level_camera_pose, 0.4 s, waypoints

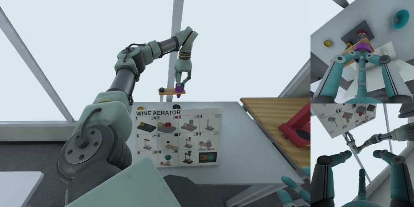R 303 303 84, -55 0 83, -51 -79 -34, 60, tips 0 -38 146, 33 19 146, -33 19 147. L 145 366 605, 0 100 -1, 100 0 2, 7, tips 0 10 146, 11 -6 146, -10 -6 146. Base. Head 56 40. Camera 606, 0 65 76, 100 0 0
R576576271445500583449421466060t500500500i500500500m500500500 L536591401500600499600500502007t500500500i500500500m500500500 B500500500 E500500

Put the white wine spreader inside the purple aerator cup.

R576576271445500583449421466059 L536591401500600499600500502015t500504500i504498500m496498500
